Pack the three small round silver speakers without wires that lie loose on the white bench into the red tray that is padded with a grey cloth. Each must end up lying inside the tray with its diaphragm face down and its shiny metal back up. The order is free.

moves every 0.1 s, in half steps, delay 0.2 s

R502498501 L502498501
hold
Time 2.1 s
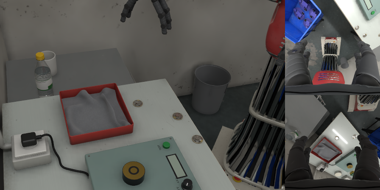C539 R508626491500600500590500457126t518426647i518574647m482574647r482426647e526591568 L606606409500600500410500543126t518574647i518426647m482426647r482574647e686560422

hold
L501496503
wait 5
L502498501
R500504496t500504500i500496500m500496500r500504500 L510498499
R500512488t500507500i500493500m500493500r500507500 L520498498
R502524478500504500500t500510500i500490500m500490500r500510500e495504485 L533496496
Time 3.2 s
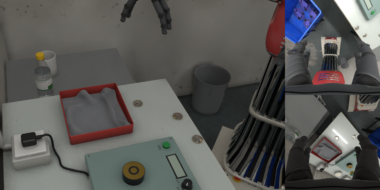C539 R508626491500600500590500457126t518426647i518574647m482574647r482426647e526591568 L606606409500600500410500543126t518574647i518426647m482426647r482574647e686560422

R501536468500510500500t500510500i500490500m500490500r500510500e493504477 L543496495
R501552456500516500500t500509500i500489500m500489500r500511500e491506469 L552496492
R503560445497520501500t500507500i500489500m500489500r500511500 L557496490
R503566441497524501500t500505500i500489500m500489500r500511500 L555496491
R502564443499524502500t500505500i500489500m500489500r500511500 L546498493
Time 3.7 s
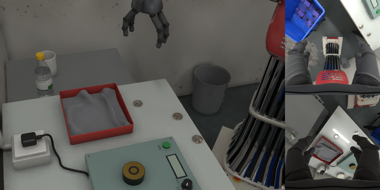C539 R508637482500600501586500449102t518441647i518559647m482559647r482441647e525591562 L617606407500600500410500543126t518574647i518426647m482426647r482574647e695559419

R501554452500518500500t500506499i500489498m500489498r500511498e494504456 L534498495
R502542462498512499500t500507500i500489494m500489494r500511494 L525496497
R501530475t500508500i500489490m500489490r500511490
R500516484t500509498i500490487m500490487r500510487 L505496503
R501508494t500509495i500490489m500490489r500510489
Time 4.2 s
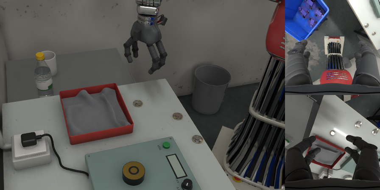C539 R509652469501600501577500436075t518450647i518541644m482541644r482459644e523590550 L626606405500600500410500543126t518574647i518426647m482426647r482574647e707559416

R501500498t500509491i500490493m500490493r500510493
Rt500509488i500496497m500496497r500504497
Rt500510489i500497499m500497499r500503499
Rt500510493i500497500m500497500r500503500
Rt500508497i500497500m500497500r500503500
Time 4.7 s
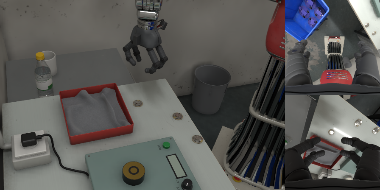C539 R509654467500600500577500436046t518466634i518528631m482528631r482472631e523591548 L627606405500600500410500543126t518574647i518426647m482426647r482574647e707559416

Rt500501503i500496499m500496499r500504499 L501496503
R501494503t500503500i500486494m500486494r500514494 L501494503
Rt500496499i500499500m500499500r500501500
Rt500500497i500502501m500502501r500498501
R502496501t500501498i500506502m500506502r500494502
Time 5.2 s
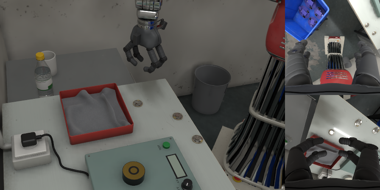C539 R509653467500600500577500436031t518473633i518520628m482520628r482480628e523591548 L627606405500600500410500543126t518574647i518426647m482426647r482574647e707559416

Rt500504499i500504501m500504501r500496501
R502502501t500503500e498512499 L502502501e500510496
R502514501e496540500 L502516501e498538485
R502532501e493568500 L500532500e496566476
R499546502e491586499 L499546497e494582471
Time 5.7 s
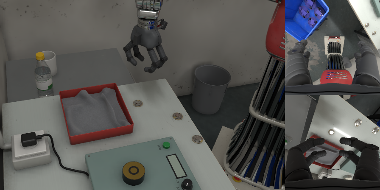C539 R509654467500600500577500436034t518475630i518525630m482525630r482475630e523591548 L627606405500600500410500543126t518574647i518426647m482426647r482574647e707560416

R499554502e492588498 L501554498501500498500e494586471
R501556503500500500500e494582499 L502556501e493584473
R502548501e495574497 L501548503e495574478
R500544500e495570497 L501544503e494570480
R499540502e495568497 L501540503e494568480
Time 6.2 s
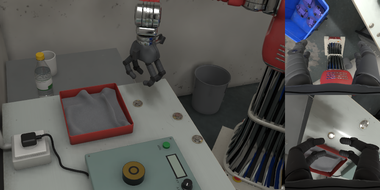C539 R509668467500600500577500436034t518475631i518525630m482525630r482475630e521612548 L627621405501600501410500543126t518574647i518426647m482426647r482574647e706580408

R501536503e497562498 L501534503e494562482
R502530504e497560498 L502528504e493558484
R502514501e497554498 L502514504499500502500e491550488
R502502501e498534496 Le494530491
R502494501499500502500
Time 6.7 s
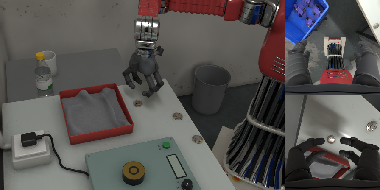C539 R509678467500600500576500436034t518475631i518525630m482525630r482475630e520630548 L627631405500600501410500543126t518574647i518426647m482426647r482574647e704598403

L501494505
hold
hold
R496516500500512500500
R491530499500526500500
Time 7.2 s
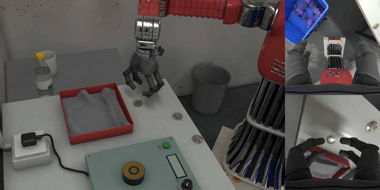C539 R509678467500600500576500436034t518475631i518525630m482525630r482475630e519634548 L627631405500600500410500543126t518574647i518426647m482426647r482574647e703601402

R489542498500532500500
R490542497500532500500
R493540496500522500500
R496538500500512500500
R497528501
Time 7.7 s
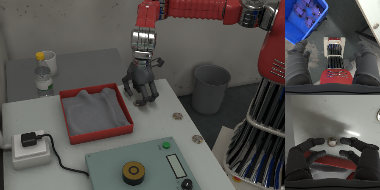C539 R506689466500600500559500419034t518475631i518525630m482525630r482475630e520636547 L627631405500600500410500543126t518574647i518426647m482426647r482574647e703601402

R499516502
R502508501
R502506501
hold
hold
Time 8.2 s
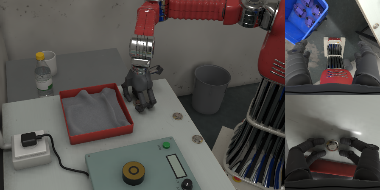C539 R506693466500600500557500418034t518475630i518525630m482525630r482475630e520637547 L627630405500600500410500543126t518574647i518426647m482426647r482574647e703601402

Rt500504501i500497501m500497501r500503501
Rt500505501i500496501m500496501r500504501
Rr500504501
R501506503t500503500i500495500m500495500r500505500
Rt500502500i500495500m500495500r500505500
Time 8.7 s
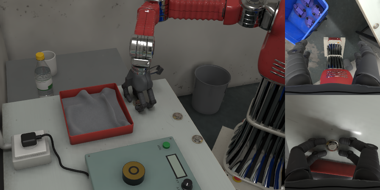C539 R506693466500600500557500418026t518479630i518522630m482522630r482478630e520637547 L627631405500600500410500543126t518574647i518426647m482426647r482574647e703601402

Rr500505500
Rt500502501i500496501m500496501r500504501
Rt500503501i500496501m500496501r500504501
Ri500496501m500496501r500504501
Rt500504500i500501500m500495500r500505500
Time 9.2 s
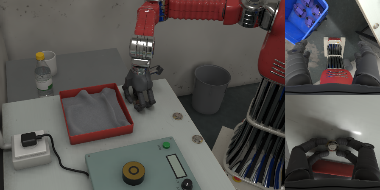C539 R506693466500600500557500418019t518482630i518517630m482516630r482483630e520637547 L627631405500600500410500543126t518574647i518426647m482426647r482574647e703601402

Rt500499500m500500499
Rm500500499r500506500
hold
Rr500505500
Rr500505500
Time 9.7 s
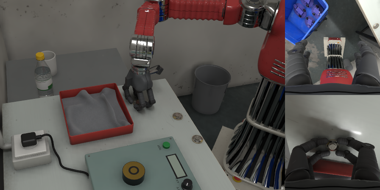C539 R506693466499600500557500418019t518483630i518518630m482515630r482486631e520637547 L627631405500600500410500543126t518574647i518426647m482426647r482574647e703601402

Rr500505500
Ri500500501
Rr500505500
Rr500505500
hold
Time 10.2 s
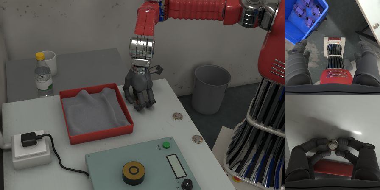C539 R506693466499600500557500418020t518482630i518519630m482515630r482488631e520637547 L627631405500600500410500543126t518574647i518426647m482426647r482574647e703601402

hold
Rr500506499
hold
hold
hold
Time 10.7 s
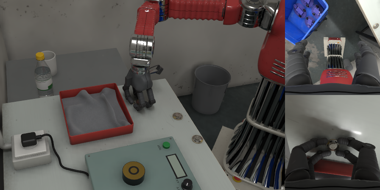C539 R506693466499600500557500418021t518482630i518519631m482515630r482489631e520637547 L627631405500600500410500543126t518574647i518426647m482426647r482574647e703601402

hold
hold
hold
hold
hold
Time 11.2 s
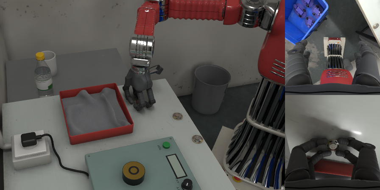C539 R506693466500600500557500418021t518482630i518519631m482515630r482489631e520637547 L627631405500600500410500543126t518574647i518426647m482426647r482574647e703601402

Rt500501500i500499500r500502499
Rt500504499i500496499m500496499r500505498
Rt500506498i500492497m500493497r500508496
Rt500506497i500491496m500492496r500509495
hold
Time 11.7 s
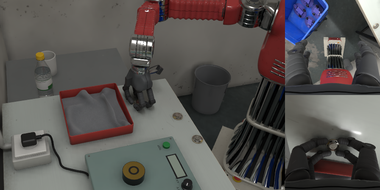C539 R506693466500600500557500418020t518483630i518519630m482514630r482489631e520637547 L627631405500600500410500543126t518574647i518426647m482426647r482574647e703601402

hold
R502502501
R502496501
R502488501
R502476501
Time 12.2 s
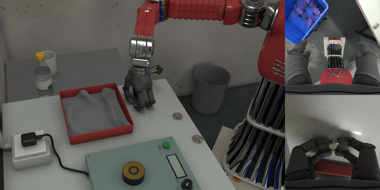C539 R506693466500600500557500418020t519483630i518519630m482514630r482490630e520637547 L627631405500600500410500543126t518574647i518426647m482426647r482574647e703601402

R502462501
R500450500
R491438495
R478430487m500495498r500507497
R454446472
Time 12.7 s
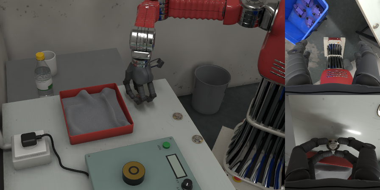C539 R505683466500600500557500418020t519483630i518520631m482512629r482491630e519636546 L627630405500600500410500543126t518574647i518426647m482426647r482574647e703601402

R431472459
R421492452
R418498450
R423502454
R428504457
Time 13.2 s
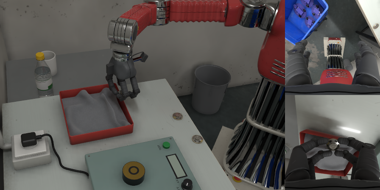C539 R490676456501600500557500418020t519483631i518520631m482512629r482491630e519635533 L627631405500600500410500543126t518574647i518426647m482426647r482574647e703601402

R440508464
R455510473
R468510483
R478510489
R487506494
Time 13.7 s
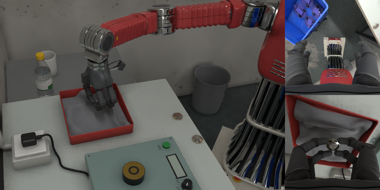C539 R474678446501600500557500418020t519483631i518520631m482512629r482491630e523633511 L627631405500600500410500543126t518574647i518426647m482426647r482574647e703601402

R495502497
hold
hold
R506514506
R508530510i500490494m500496498r500506497
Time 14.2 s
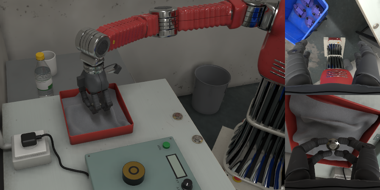C539 R472680445500600500557500418020t519483631i518520631m482512629r482491630e524632507 L627631405500600500410500543126t518574647i518426647m482426647r482574647e703601402

R506536509
R504534505
R503526502
R501518503
R502510501
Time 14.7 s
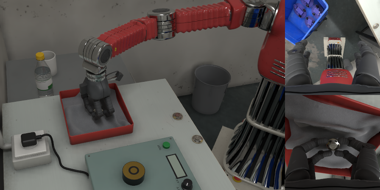C539 R473688446500600500557500418020t519483631i518520630m482512629r482491630e523636510 L627631405500600500410500543126t518574647i518426647m482426647r482574647e703601402

R502506501
hold
Rt500507497i500489496m500494497r500508496
hold
hold
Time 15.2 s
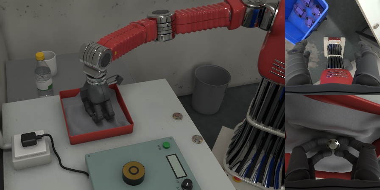C539 R473691446500600500557500418020t519483631i518520630m482512629r482491630e523638511 L627631405500600500410500543126t518574647i518426647m482426647r482574647e703601402

Rt500505497i500490496m500496498r500506497
Rt500499499i500496497m500503500r500496499
R501492503t500493500i500502499m500511502r500486501
R501488503t500491501i500505499m500514502r500483501
R500480500t499491500r500483501
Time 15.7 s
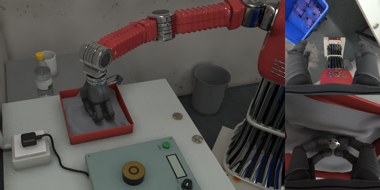C539 R473691446500600500557500418020t519483631i518520631m482511629r482491629e523638511 L627631405500600500410500543126t518574647i518426647m482426647r482574647e703601402

R502470501t499496500r500492500
R506456501r500497500
R514444504
R537442504500496500500
R561450507500492500500e489490545
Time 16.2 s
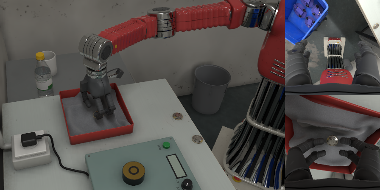C539 R474683446500600500557500418034t518474631i518525631m482525631r482475630e523636511 L627631405500600500410500543126t518574647i518426647m482426647r482574647e703601402

R581468509500486500500e488494556
R596486511499478497500e490506552
R600496512499474497500e492510544
R602498510501472498500
R602498510501470498500
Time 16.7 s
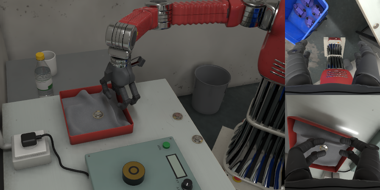C539 R496675448499600500569500428034t518475631i518525631m482525631r482475630e520634525 L626631405500600500410500543126t518574647i518426647m482426647r482574647e703601402

R602498510499468497500
R603498511499470497500
R600500512501472498500
R599502511501476498500
R591506508501480498500
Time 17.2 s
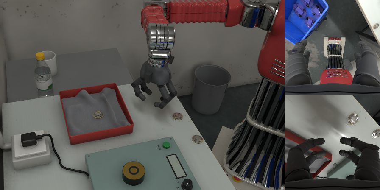C539 R523675451499600500586501449034t518475631i518525631m482525631r482475630e519636531 L627631405500600500410500543126t518574647i518426647m482426647r482574647e703601402

R573516507
R555528505501496498500
R530530504
R514524504
R505514503
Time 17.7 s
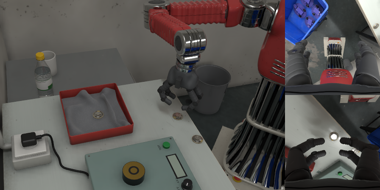C539 R540680452499600500590501457034t518475631i518525631m482525631r482475630e519638530 L627631405500600500410500543126t518574647i518426647m482426647r482574647e703601402

R502506501
hold
hold
hold
R502514501
R499530502
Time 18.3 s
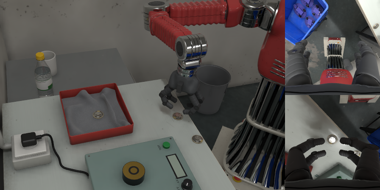C539 R541683452500600500590500457034t518475631i518525631m482525631r482475630e520639530 L627631405500600500410500543126t518574647i518426647m482426647r482574647e703601402

R499538502
R499532502
R501524503
R501516503
R502510501e499498506
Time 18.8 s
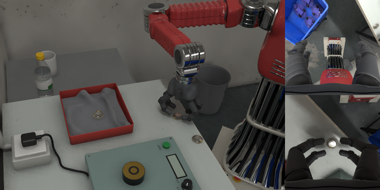C539 R540691452500600500590500457034t518475631i518525631m482525631r482475630e520642531 L627631405500600500410500543126t518574647i518426647m482426647r482574647e703601402

R502506501
hold
hold
Rt500503500i500499500m500498500r500502500
Rt500506500i500495500m500495500r500505500
hold
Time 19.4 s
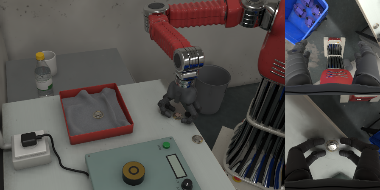C539 R540693452500600500590500457034t518475631i518525630m482525630r482475630e520642531 L627631405500600500410500543126t518574647i518426647m482426647r482574647e703601402

Rm500495500r500505500
Rt500502500i500496500m500496500r500505500
Ri500496500m500496500
Rt500502500i500496500m500496500r500504500
Rt500503501i500496501m500496501r500504501
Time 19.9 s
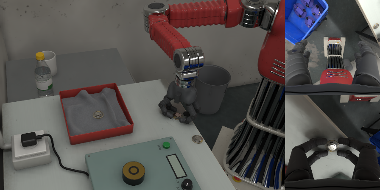C539 R540693452500600500590500457021t518481630i518519630m482518630r482482630e520642531 L627631405500600500410500543126t518574647i518426647m482426647r482574647e703601402

Ri500496501m500496501r500504501
Rt500499501i500496501m500501501r500501501
Rt500500499i500499499m500498499r500502499
Rt500502498i500496497m500495497r500505497
R499502502t500505497i500493496m500492496r500508496
Ri500492496r500509496
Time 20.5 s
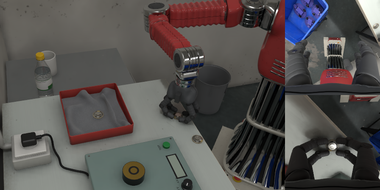C539 R540693452500600500590500457017t518483630i518516630m482515631r482484631e520642531 L627631405500600500410500543126t518574647i518426647m482426647r482574647e703601402

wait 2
R502498501
R502492501
R499484502
R499474502
R502460501
R500448500
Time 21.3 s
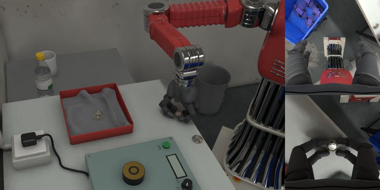C539 R540691453500600500590500457017t518483630i518516630m482515631r482484631e520641531 L627631405500600500410500543126t518574647i518426647m482426647r482574647e703601402

R488434497500496500500
R469428493500492500500
R444450485500484500500
R422474479500472500500
R416492480500466500500
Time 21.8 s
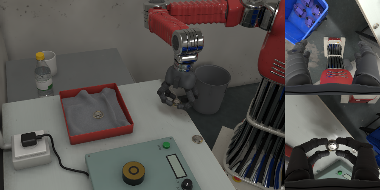C539 R533676450500600500593500463017t518483630i518516630m482515631r482484631e519637529 L627630405500600500410500543126t518574647i518426647m482426647r482574647e703601402

R419496479500464500500
R424498480499464502500
R427500482499466502500
R427500482499466502500
R425500481499464502500
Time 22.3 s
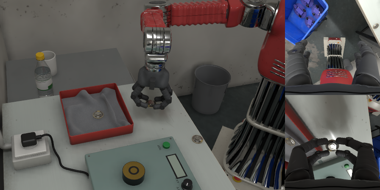C539 R512675445501600500600499495017t518483630i518516630m482515631r482484631e520636524 L627631405500600500410500543126t518574647i518426647m482426647r482574647e703601402

R425500478499464502500
R420498478499466502500
R417498478499468502500
R421502480499472502500
R431506482498484503500
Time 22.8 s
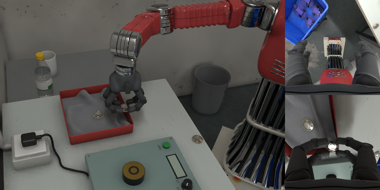C539 R491676439502600500596498526017t518483630i518516630m482515631r482484631e523634512 L627631405500600500410500543126t518574647i518426647m482426647r482574647e703601402

R444508485498494503500
R462508489
R476508493
R488506497501500503500
R495502501
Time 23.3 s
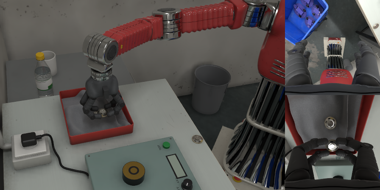C539 R478679435501600500594499534017t518483630i518516630m482515631r482484631e527631499 L627631405500600500410500543126t518574647i518426647m482426647r482574647e703601402

hold
R500498500
hold
hold
R501512503
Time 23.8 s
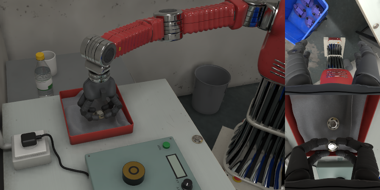C539 R477679435500600500594500534017t518483630i518516630m482515631r482484631e528631498 L627631405500600500410500543126t518574647i518426647m482426647r482574647e703601402

R501530503
R502538501
R500534500
R501526503
R501518503
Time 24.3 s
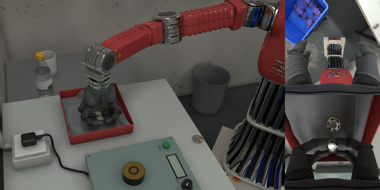C539 R477686435500600500594500534017t518483630i518516630m482515631r482484631e528634499 L627631405500600500410500543126t518574647i518426647m482426647r482574647e703601402

R502512501t500506498i500491496m500491496r500510496
R500504500
R502500501
hold
hold
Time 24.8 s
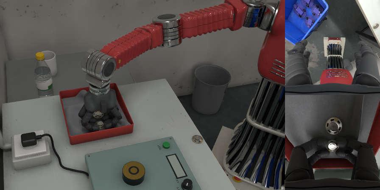C539 R477691435500600500594500534017t518483631i518516631m482515631r482484631e528636499 L627631405500600500410500543126t518574647i518426647m482426647r482574647e703601402

hold
Rt500505497i500492496m500492496r500508495
R499494502t500498498i500501498m500501498r500499497
R499492502t500490500i500510500m500511500r500490499
R502488501t500487501i500514500m500514500r500486500
R502480501i500513501m500513501r500487501
R501470503
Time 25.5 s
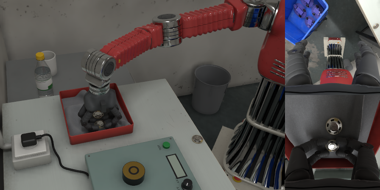C539 R477690435500600500594500534020t518481630i518517630m482517630r482483630e528636499 L627631405500600500410500543126t518574647i518426647m482426647r482574647e703601402

R502454501i500503500r500497500
R504442500
R522430499502496501500t500501499
R542428497502490504500
R563446496504480505500
